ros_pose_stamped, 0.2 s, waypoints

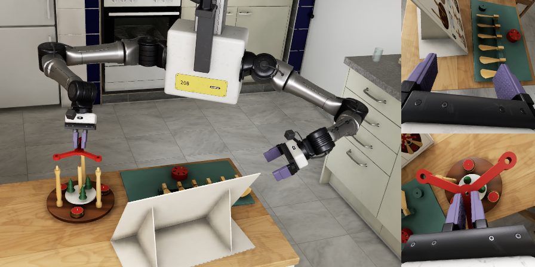R 578 -308 223, 50 13 -86, 25 -97 0, 13. L 485 322 212, 27 -79 -55, -93 -35 4, 94. Base. Camera 1898 264 1101, -86 -12 -50, -18 98 9
right_pose: {position: {x: 0.5778, y: -0.3083, z: 0.2232}, orientation: {x: -0.956, y: -0.121, z: -0.264, w: 0.032}}
right_gripper: {position: 0.0130}
left_pose: {position: {x: 0.4854, y: 0.3224, z: 0.2119}, orientation: {x: 0.729, y: -0.492, z: 0.380, w: 0.287}}
left_gripper: {position: 0.0940}
base: {forward: 0.0000, left: 0.0000, turn_left: 0.000}

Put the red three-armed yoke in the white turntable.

right_pose: {position: {x: 0.5780, y: -0.3085, z: 0.2050}, orientation: {x: -0.956, y: -0.120, z: -0.264, w: 0.033}}
right_gripper: {position: 0.0073}
left_pose: {position: {x: 0.4852, y: 0.3226, z: 0.2121}, orientation: {x: 0.729, y: -0.492, z: 0.380, w: 0.287}}
base: {forward: 0.0001, left: 0.0001, turn_left: 0.000}
